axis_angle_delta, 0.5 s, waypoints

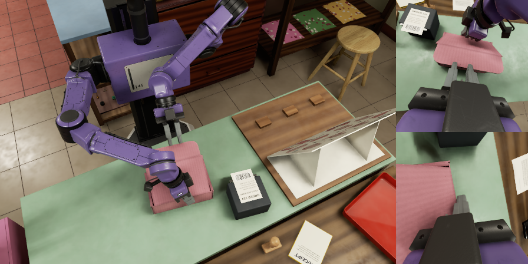R 655 -28 68, 28 28 -92, 96 -8 27, 0. L 472 -13 166, 72 -6 -69, -8 -100 1, 24. Base. Camera 1038 -138 1031, -54 20 -82, 36 93 -1

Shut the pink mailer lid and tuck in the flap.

right position: -0.2 -0.1 0.1; rotation: -0.03 -1.00 -0.02 8.0
left position: 1.7 -0.2 -4.9; rotation: 0.38 0.70 -0.60 1.1; gripper: 2.4
base: 0.0 0.0 0.0
